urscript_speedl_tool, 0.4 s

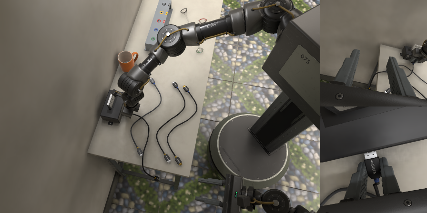R -197 1170 502, -25 97 6, 24 0 97, 21. L 100 830 92, -92 33 20, 21 -2 98, 44. Camera 1203, -3 91 41, 100 3 0

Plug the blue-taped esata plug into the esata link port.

speedl(in_tool([0.022, -0.002, 0.006, 0.00, 0.00, 0.00]), a=5) # right
rq_move(255) # right
speedl(in_tool([-0.001, -0.001, -0.001, 0.00, 0.00, 0.00]), a=5) # left
rq_move(153) # left
